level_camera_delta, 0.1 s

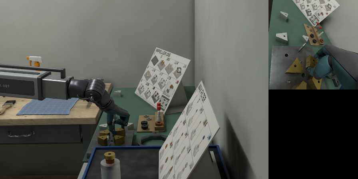R -96 617 1502, -1 100 -3, 76 3 64, 9, tips 16 30 122, 16 75 123, 7 33 70, -8 29 64, -17 31 56. Base. Camera 1573, -1 28 96, 100 4 0

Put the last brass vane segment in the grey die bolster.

R500505500500500500491t502523491i502477496m500500501r500500498l500500501 B500500500
